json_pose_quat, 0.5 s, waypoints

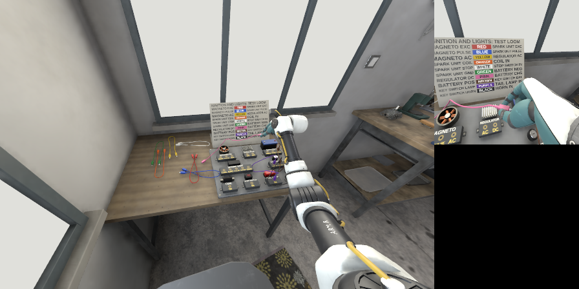R 650 -431 196, 32 41 -85, 82 -58 3, 0, tips 18 37 124, 17 59 126, 7 45 62, -10 43 56, -22 42 51. Base. Camera 77 -11 666, 74 -20 -64, -25 -97 1
{"arm": {"position": [0.650, -0.431, 0.196], "rotation": [0.111, -0.853, -0.446, -0.248], "gripper": 0.000, "thumb": [0.018, 0.037, 0.124], "index": [0.017, 0.059, 0.126], "middle": [0.007, 0.045, 0.062], "ring": [-0.010, 0.043, 0.056], "little": [-0.022, 0.042, 0.051]}, "base": [0.000, 0.000, 0.000]}

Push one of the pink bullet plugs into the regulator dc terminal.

{"arm": {"position": [0.628, -0.449, 0.162], "rotation": [-0.023, -0.763, -0.646, 0.022], "thumb": [0.018, 0.045, 0.121], "index": [0.017, 0.049, 0.122], "little": [-0.021, 0.042, 0.051]}}
